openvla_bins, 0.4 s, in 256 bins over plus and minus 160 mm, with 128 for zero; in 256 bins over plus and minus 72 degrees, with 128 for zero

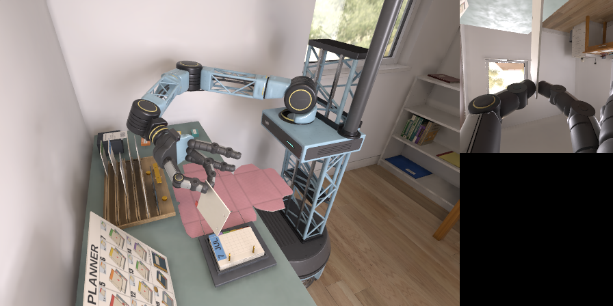R -64 77 641, 68 65 -32, 68 -42 59, 0, tips 0 -13 176, 30 116 165, 0 9 178, -30 115 165. Base. Camera 717, 3 -84 -55

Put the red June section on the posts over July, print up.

134 132 127 126 128 127 0 128 127 129 128 128 128 128 128 128 128 128 128 128 128 128
